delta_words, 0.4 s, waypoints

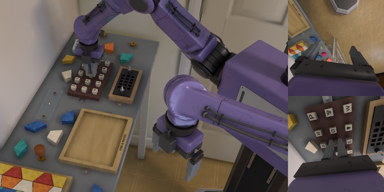R -159 930 1037, 0 100 0, 98 0 -21, 15. L 104 694 479, 0 100 0, 68 0 -73, 94. Camera 973, 4 71 70, 100 -5 0

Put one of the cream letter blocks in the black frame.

R right 7 up 34 near 3 cw 10 close 15 L right 0 tipaway 0
